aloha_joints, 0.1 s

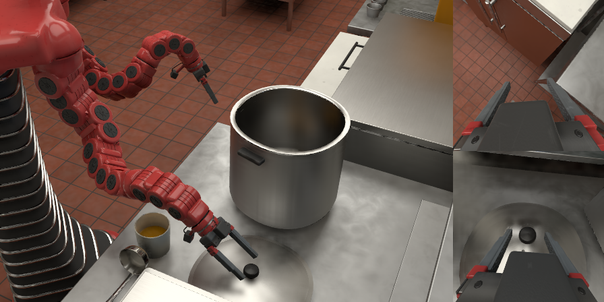R joints 36 15 27 17 50 -23 -10, 481 -775 75, 56 -56 -61, -71 -70 -1, 70. L joints 3 13 -33 27 -63 -38 -15, 642 42 63, 41 -10 -90, -2 -99 10, 80. Torso joints 677. Camera 112 -1667 1227, 26 74 -63, 95 -32 1
[0.054, 0.230, -0.571, 0.468, -1.104, -0.660, -0.270, 1.00, 0.621, 0.260, 0.467, 0.296, 0.879, -0.396, -0.172, 0.88, 0.677]

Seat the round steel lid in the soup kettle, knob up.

[0.053, 0.229, -0.571, 0.468, -1.104, -0.660, -0.271, 1.00, 0.591, 0.276, 0.442, 0.261, 0.828, -0.374, -0.241, 0.88, 0.677]
